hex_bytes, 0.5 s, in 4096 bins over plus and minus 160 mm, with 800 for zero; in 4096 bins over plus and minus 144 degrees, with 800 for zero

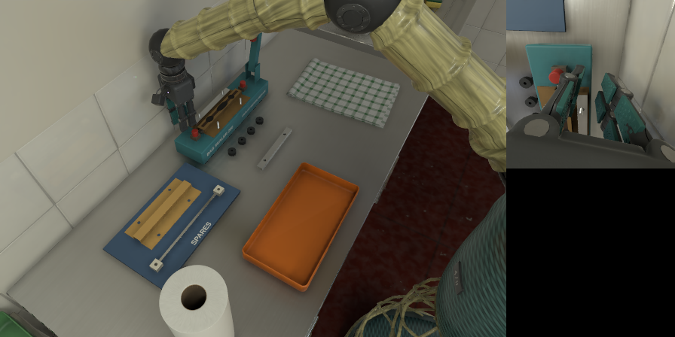R -203 737 765, 0 100 0, -68 0 73, 28. Base. Camera 832, -1 78 62, 100 1 0

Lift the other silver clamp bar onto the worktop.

7FF7ED89E800800800C04800800800
